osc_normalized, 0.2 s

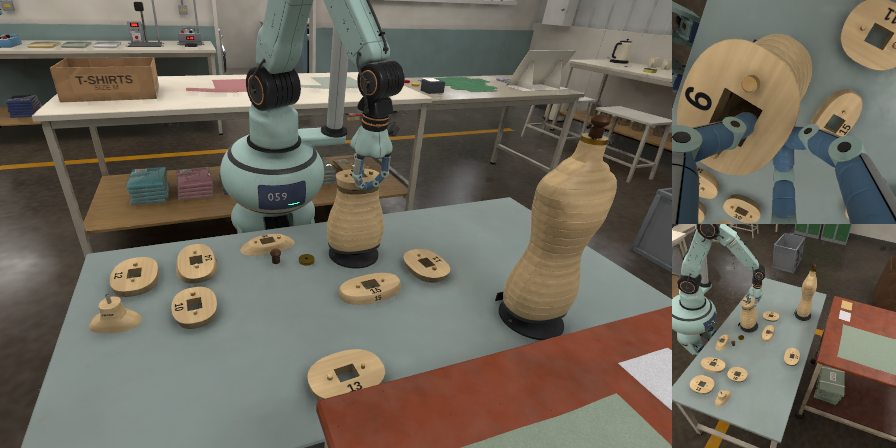R 325 156 234, -13 -1 -99, 99 4 -13, 16, tips 0 -33 146, 6 4 145, -6 4 144. Base. Camera 1165 -206 635, -82 28 -49, 31 95 3

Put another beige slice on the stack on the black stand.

[0.000, -0.002, -0.025, 0.000, 0.000, 0.000, 0.99, 0.000, 0.000, 0.000, 0.000, 0.000, 0.000, 0.000, 0.000, 0.000, 0.000, 0.000, 0.000]
